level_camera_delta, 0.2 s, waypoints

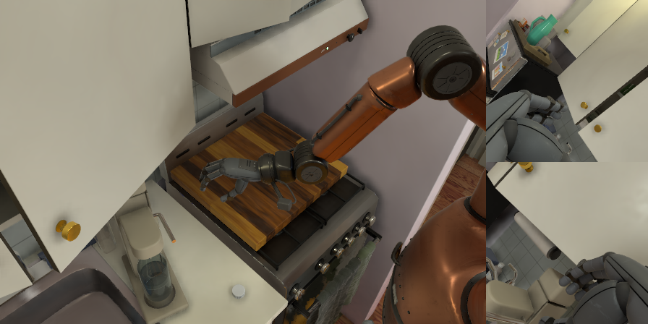R -51 703 591, -60 80 -7, -80 -58 16, 39, tips 13 14 104, 18 66 105, 3 65 105, -10 67 102. L 110 487 176, -52 -8 85, 85 -14 50, 81, tips 13 10 103, 18 -89 104, 3 -89 105, -11 -90 102. Camera 1152, 1 72 70, 100 -2 0

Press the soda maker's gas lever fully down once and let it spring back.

R473538495519499494501t500500500i500501500m500500500r500500500 L500500500
